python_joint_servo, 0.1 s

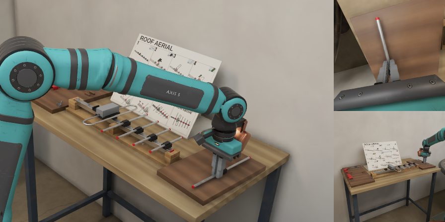R joints -12 10 99 0 71 -22, 733 138 33, 0 0 -100, -55 84 0, 6. Camera 337 -895 731, 19 89 -42, 98 -18 8
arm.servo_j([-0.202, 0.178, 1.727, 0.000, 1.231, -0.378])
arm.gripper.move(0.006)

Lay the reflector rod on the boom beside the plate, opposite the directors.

arm.servo_j([-0.205, 0.166, 1.690, 0.000, 1.280, -0.376])
arm.gripper.move(0.000)
